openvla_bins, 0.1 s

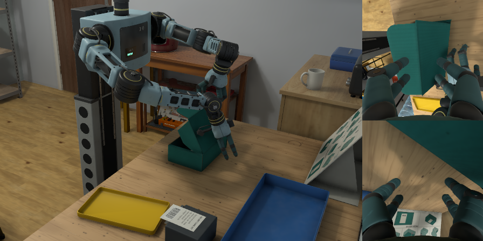R 187 108 1491, 36 78 51, -8 -52 85, 80, tips 18 -48 131, 19 48 131, -19 48 131, -19 -48 131. L 110 -82 1502, -27 79 55, 78 51 -36, 50, tips 19 33 131, 19 -33 131, -19 -33 131, -19 33 131. Base. Camera 798, 3 -91 -42

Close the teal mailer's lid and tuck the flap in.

128 128 128 128 128 128 184 128 128 128 128 128 128 128 128 128 128 128 128 128 130 130 132 127 135 113 128 128 128 128 128 128 128 128 128 128 128 128 128 128 128
